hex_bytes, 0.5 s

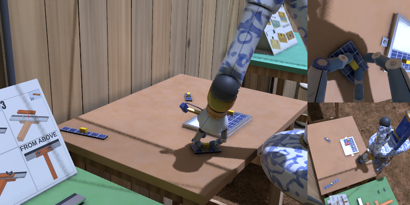R 169 562 1160, -9 86 51, 76 -27 59, 27, tips 0 -21 147, 18 10 147, -19 11 147. Camera 592, 1 36 93, 100 -2 0

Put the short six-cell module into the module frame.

7F67F6811800800800E078007FC8017997CC7F67EC7FE802
